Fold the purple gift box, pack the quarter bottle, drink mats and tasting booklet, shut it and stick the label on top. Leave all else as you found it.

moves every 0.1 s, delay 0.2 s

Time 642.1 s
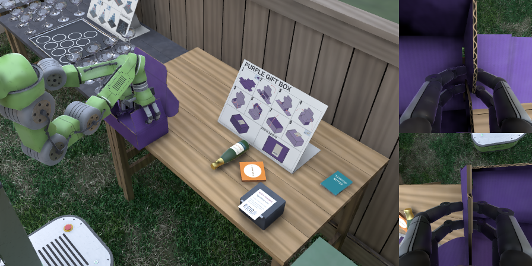C543 R449784571517596479435527571000t519491631i518505630m482505630r482491630e402732517 L411808614481598493435492576000t519509646i518496643m482495639r482508640e359731578

R499502501500500500500t500497500i500501499m500501499r500498500
Rt500497500i500501499m500502499r500498499
R500500501t500493501i500509499m500509499r500494499
Rt500489500i500516499m500516499r500488499
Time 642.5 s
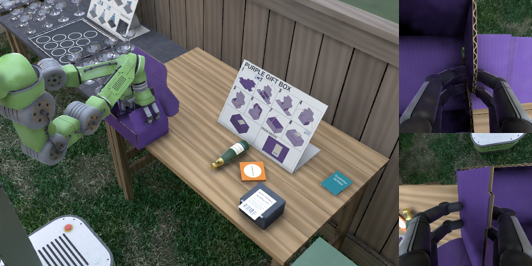C543 R449784571516596479435526571003t519489631i518508631m482508631r482488631e402732517 L411808614481598493435493576000t519509646i518495643m482494639r482508640e359731578

Rt500485499i500520499m500518500r500481498
Rt500486499i500517500m500516500r500478498
Rt500492499r500486499
Rt500496500r500497500
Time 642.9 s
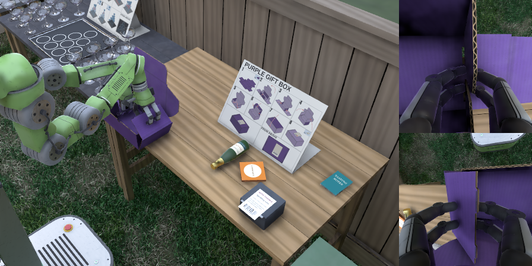C543 R449784571516596480435526571027t519477631i518521630m482521630r482477630e402732517 L411808614481598493435492576000t519509646i518495643m482494639r482508640e359731579

Rm500502500r500504501
hold
R502499500501500501500
R505492496504500504500
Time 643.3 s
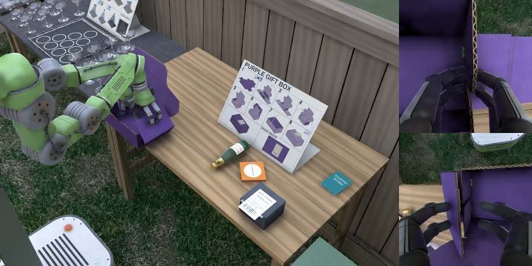C543 R449784571516597480435526571047t519468630i518531630m482530630r482466630e402732517 L411808614481598493435492576000t519509646i518495643m482494639r482508640e359731579

R509486493507500506500
R510483491508499507500
R510481491508499508500
R509479493510500511500
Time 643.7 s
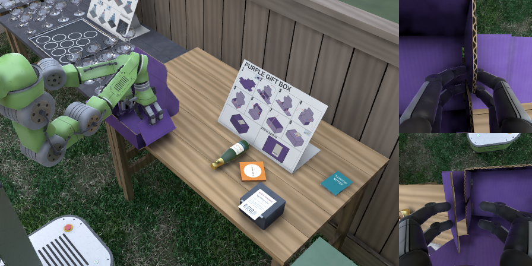C543 R451781570512598485433519572047t519468630i518531630m482530630r482469630e403731515 L411808614481598493435493576000t519509646i518495643m482494639r482508640e359731578

R508477493512500512500
R509480489512500512500
R512485483512500512500
R517491477513500512500
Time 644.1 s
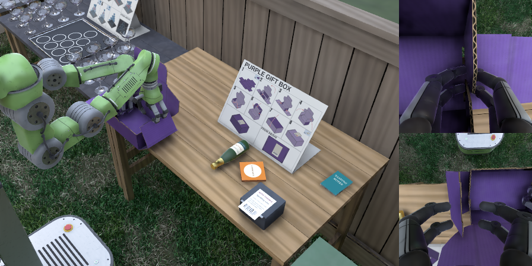C543 R454772566497600501432498573047t519469630i518531630m482530630r482469630e407726509 L411808614481598493435493576000t519509646i518495643m482494639r482508640e359731579

R519497473513500512500
R519501473512500512500
R517506476512500512500
R514517482513500512500
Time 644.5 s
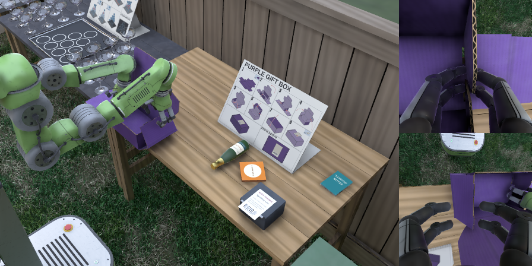C543 R460767557480596519434472570047t519469630i518531630m482531630r482469630e412723501 L411808614481598493435492576000t519509646i518495643m482495639r482508640e359731579

R510524489511500510500
R505516496506500506500
hold
hold
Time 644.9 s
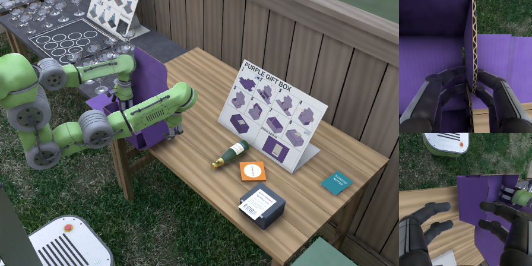C543 R466773549464586536441449563047t519469630i518531630m482531630r482469630e419725496 L411808614481598493435492576000t519509646i518495643m482495639r482508640e359731579

hold
hold
R498521503505500505500
R496540505511500510500
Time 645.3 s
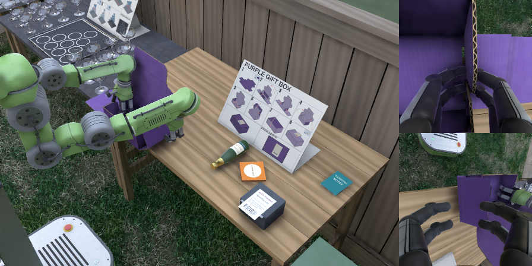C543 R466774549462585537442447562047t519469630i518531630m482531630r482469630e420726495 L411808614481598493435492576000t519509646i518495643m482495639r482508640e359731579

R494544507512501511500
R493536509511501510500
R490524512509500508500
R488513515507501506500
